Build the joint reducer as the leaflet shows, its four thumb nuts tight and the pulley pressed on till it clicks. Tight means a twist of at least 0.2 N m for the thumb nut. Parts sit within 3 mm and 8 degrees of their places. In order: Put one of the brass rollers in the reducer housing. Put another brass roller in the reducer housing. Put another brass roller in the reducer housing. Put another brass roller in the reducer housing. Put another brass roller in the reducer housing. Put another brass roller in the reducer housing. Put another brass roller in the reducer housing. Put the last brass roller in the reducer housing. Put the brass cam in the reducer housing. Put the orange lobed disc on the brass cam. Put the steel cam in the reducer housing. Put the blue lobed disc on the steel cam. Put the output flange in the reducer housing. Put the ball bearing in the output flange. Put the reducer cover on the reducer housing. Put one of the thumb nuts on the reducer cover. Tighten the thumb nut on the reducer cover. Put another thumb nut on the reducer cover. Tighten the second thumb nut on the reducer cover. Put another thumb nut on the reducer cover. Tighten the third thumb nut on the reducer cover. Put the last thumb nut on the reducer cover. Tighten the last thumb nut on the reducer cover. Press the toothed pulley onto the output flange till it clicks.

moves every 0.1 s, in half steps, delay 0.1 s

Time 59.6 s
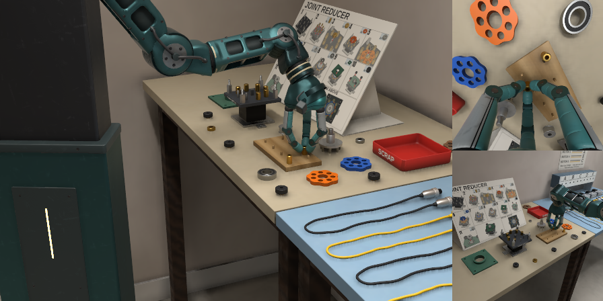C522 R542645620500600500424500566009t500487653i511507654m489506654e468585604

Ri496498497
Rt500503499i496498498
hold
R500496500
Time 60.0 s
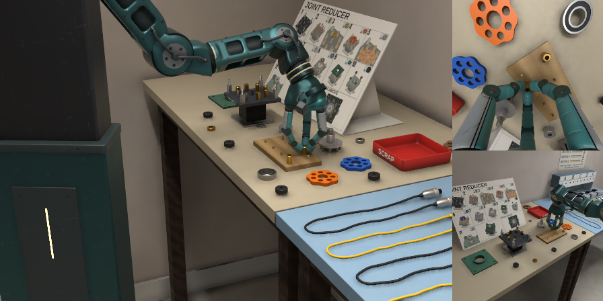C522 R542646620500600500424500566009t500487652i511506652m489506652e468585604

R500486500
R498476503500496500500
R487470520500488500500
R475468539500480500500
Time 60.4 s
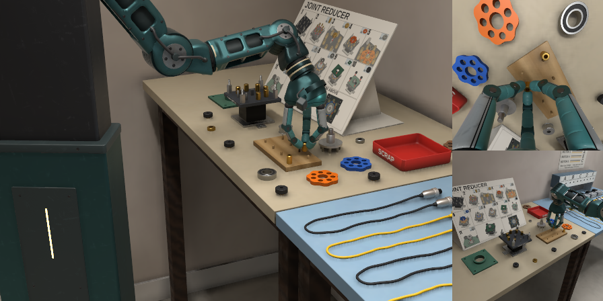C522 R542643620500600500424500565009t500487652i511506652m489506652e468586604

R465468559500472500500
R459468574500468500500
R453468582500466500500
R451468584500464500500
